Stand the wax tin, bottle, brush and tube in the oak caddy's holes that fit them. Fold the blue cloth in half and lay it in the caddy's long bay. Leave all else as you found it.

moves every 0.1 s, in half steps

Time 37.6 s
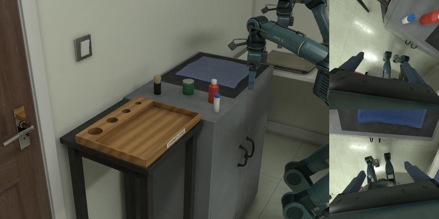C526 R631633695500600500525500597110e681594748 L581641605499600501525500597110e630602549

hold
B501501499
B502504497
B504509495
B506513493
B509517490
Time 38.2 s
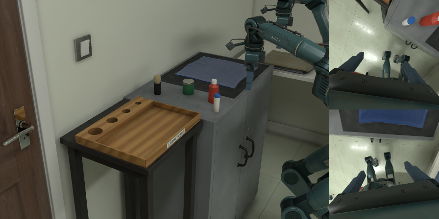C526 R629633693500600500526500596110e680594746 L579641604499600501527500596110e626602547

B511521487
B513524485
B514527483
B515530482
B516533481
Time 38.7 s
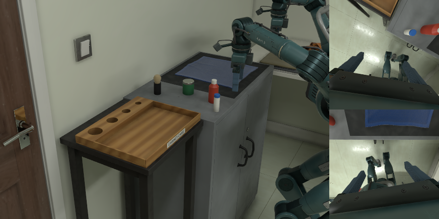C526 R622633686500600500532500595110e676594735 L566641600499600501532500595110e610602541

B518534479
B519535478
B519536478
B519537477
B519537477
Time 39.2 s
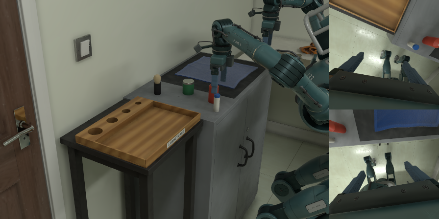C526 R611633678500600500539500592110e668594721 L549641595499600501539500592110e587602532

B519537478
B519535479
B518534479
B516532480
B515529482
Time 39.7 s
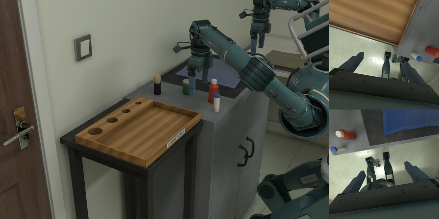C526 R599633669500600500547500588110e660594707 L531641592500600501547500588110e563602526

B514526484
B512523486
B510520488
B508517490
B506513492
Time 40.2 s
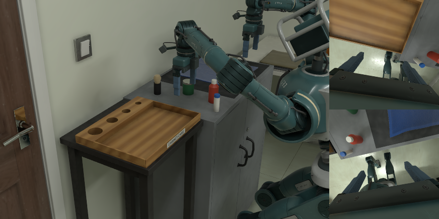C526 R590633663500600500552500586110e654594699 L517641591500600501552500585110e548602523

B504508495
hold
hold
hold
hold
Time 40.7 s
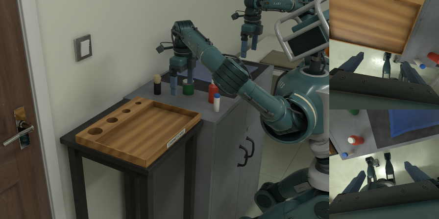C526 R589633663500600500553500585110e653594698 L516641591500600501553500585110e545602523

hold
R507500510500500500460 L502502511501504501469
R514500522500500500460 L503506527504508502500e488508511
R525500540500500500460 L505512550507514505500e481512520
R534500556500500500460 L506516570511520509500
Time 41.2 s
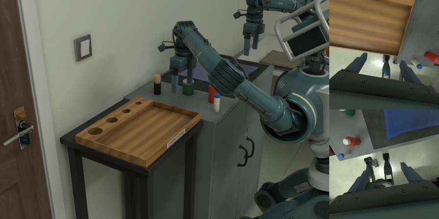C526 R593633669500600500553500585086e657596701 L516643598497600505560498580087e543603526

R542500570500500500460 L511518587514524509500
R547500579500500500465e554536530 L512520594514526509500
R550500579e555538526 L512522597515528511500
R548500578e548540524 L512522597518528511500
R543500572e540538520 L512520597517528509500
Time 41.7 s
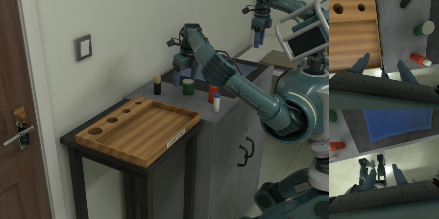C526 R606633690500600499552501585046e671607709 L520649625491597520578495562079e539604539

R536500561e533532516 L511520598517528509500
R529500544 L511522598517528509500
R517500528 L512522597515528511500
R506500513 L512520597516528512500e494512559
L513520598518528511500e497514559
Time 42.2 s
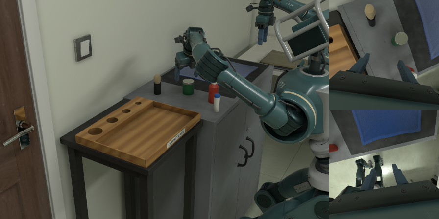C526 R611633699500600500552500585046e677613712 L523654649489593535591496540079e536607555

L512522594517526509500e497520559
L512522588514526509500e497524556
L510522571512520508500
L507524550508514506500
L503520527506508503500
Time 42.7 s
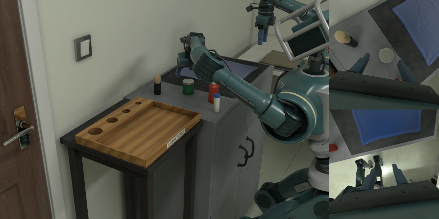C526 R611633698500600500552500585046e676613712 L526661671491587548598500519079e535613569

L501516513504504502500
L500508503
hold
hold
hold
L503508503
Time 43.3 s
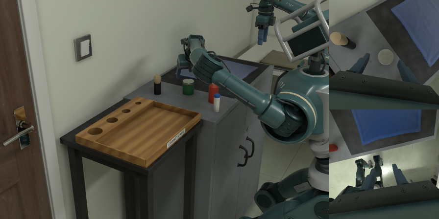C526 R611633698500600500552500585046e676613712 L526662672491587549598500518079e535614570

L504518507
L506530513499500501500
L506538516
L505540517e502510520
L499536514
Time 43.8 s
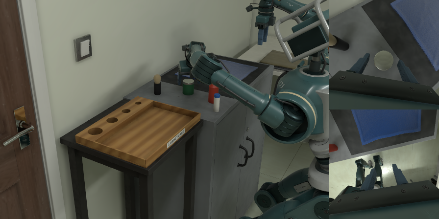C526 R611633698500600500552500585046e676613712 L527671676491587548598500518079e535617574

L498526510
L500518506
L500508503
hold
hold
L500500500500500500462
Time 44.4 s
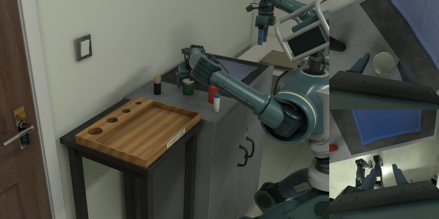C526 R611633698500600500552500585046e676613712 L527675677491587549598500518079e535618576

hold
hold
hold
hold
hold
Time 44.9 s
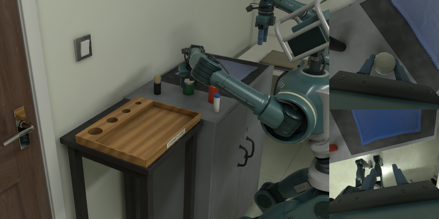C526 R611633698500600500552500585046e676613712 L527675677491587549598500518052e535618576

hold
hold
L500488500
L499476499
L496458496500498500500
L491446490500496500500
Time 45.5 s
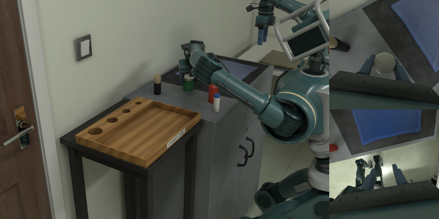C526 R611633698500600500552500585046e676613712 L526668676490587548598500519052e535617575

L476448473500494500500e504476475
L458458457500488500500
L442476439500484500500
L432492424500480500500
L426498418500478500500e488496430
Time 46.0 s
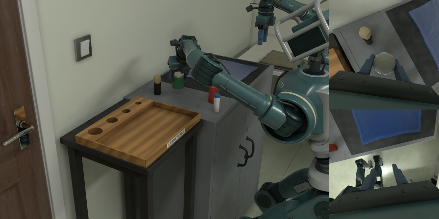C526 R611633698500600500552500585046e676613712 L514661663484587547595500531052e533614563

L425498417500478500500e492496434
L425498417500478500500e493502439
L425500417500478500500e495506440
L425500417500478500500e496508445
L425498417497478500500e498508450
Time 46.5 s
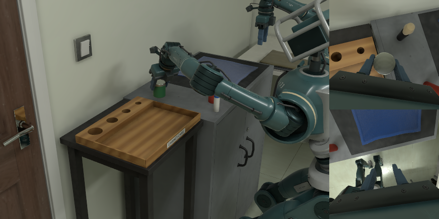C526 R611633698500600500552500585046e676613712 L493660640475587543587500550052e532614545

L426498415497478500500e500510455
L425498417500478500500e501510456
L424498415500478500500e501512459
L424498415500476500500e500512465
L426500415500476500500e500512470
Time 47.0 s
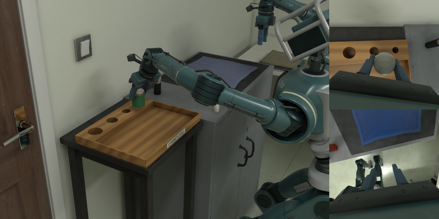C526 R611633698500600500552500585046e676613712 L472660617467587537574499567052e531617534

L428500417499478501500e500512476
L426498415499478501500e498512483
L425498417500478500500e498514489
L425500417500478500500e496514496
L426500415499478501500e494512503
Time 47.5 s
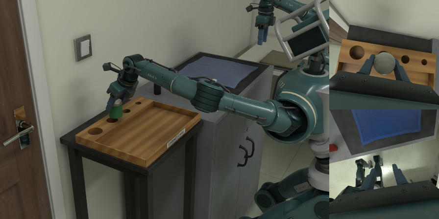C526 R611633698500600500552500585046e677613712 L452660594460587529558499581052e531621530

L430500420499478501500e492514510
L436502429500480500500e492514518
L450508445500486500500
L465512461499490501500
L483514481
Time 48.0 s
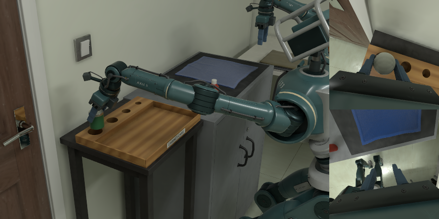C526 R611633698500600500552500585046e676613712 L436662575456587522544500590052e528625534

L495512494
hold
hold
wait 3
L499500499
L496504501
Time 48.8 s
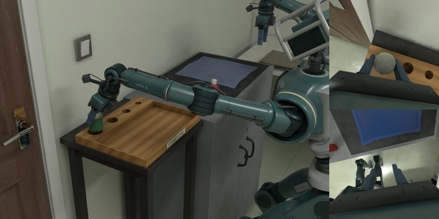C526 R611633698500600500552500585046e676613712 L435663575456587522544500590052e528626533

L494508503
L494510503
L496508501
L497508503
L500508503
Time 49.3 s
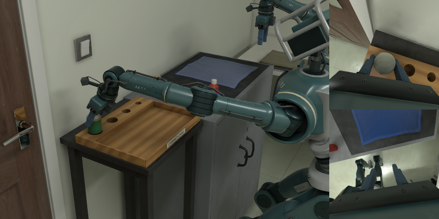C526 R611633698500600500552500585046e676613712 L434666576456587522544500590052e527628535

L500510500
L500510500500498500500
L500510500
L500510500500500500500
L500510500
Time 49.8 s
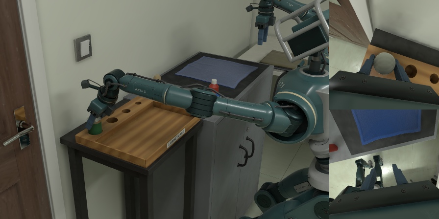C526 R611633698500600500552500585046e676613712 L434669576456587521544500590052e527629534

L500510500
L500510500
L500508500
L500508500
L500510500
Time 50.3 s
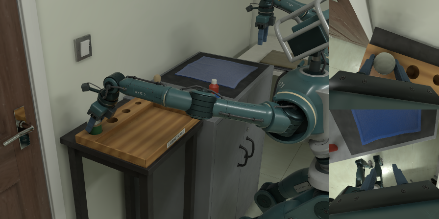C526 R611633698500600500552500585046e676613712 L434672576456587521544500590052e527630534

L500510500
L500508500
hold
hold
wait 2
L500500500500500500522
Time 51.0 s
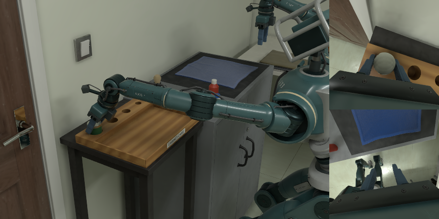C526 R611633698500600500552500585046e676613712 L434673576456587521543500590052e527630533

hold
hold
hold
hold
hold
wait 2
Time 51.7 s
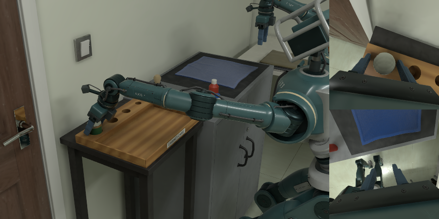C526 R611633698500600500552500585046e676613712 L434673576456587521543500590074e527630533

L507494496
L516484494
L527468491
L541458495500502500500
L559460506500504500500
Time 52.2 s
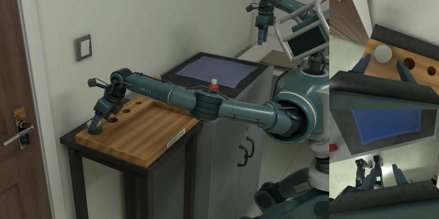C526 R611633698500600500552500585046e676613712 L442666575456587522544500590074e530627526

L571466522500506500500
L581476542500510500500
L588486558501512499500
L590490561500512497500
L590490561499512499500
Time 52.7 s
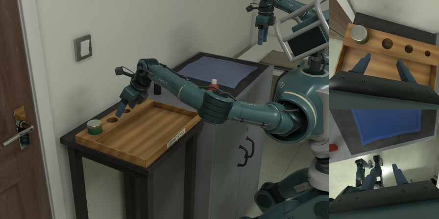C526 R611633698500600500552500585046e676613712 L465661588458587526553500585074e535624516

L592490566500514500500e510482496
L590492564501514499500e510480499
L590490564501512499500e505480509
L592490563500512500495e503478516
L592490563500512500500e502478520
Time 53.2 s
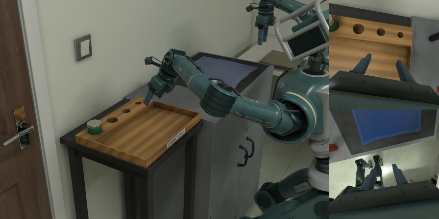C526 R611633698500600500552500585046e676613712 L490658605461587531562501578068e537618517

L592490563501512499500e502474526
L590490564500514497500e503470533
L590490564499514499500e502470538
L590490564500512500500e503470543
L590490561501512499500e506468546
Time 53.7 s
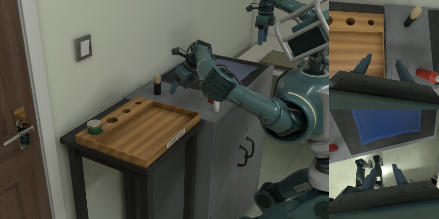C526 R611633698500600500552500585046e676613712 L516655623465587535571500570069e538610527

L590490561501514499500e507466550
L592490563500514500500e510466556
L592488563500512500500e512468562
R501500501 L592490563501512499500e515470565
L587492561501512499500e518470565
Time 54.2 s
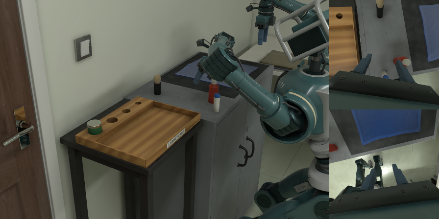C526 R611633698500600500552500585046e676613712 L538653638469587539578500562069e541601543

L582494558500512500500e521474565
L570502547500510500500e520482555
L551508535501508499500
L529510520
L514512509
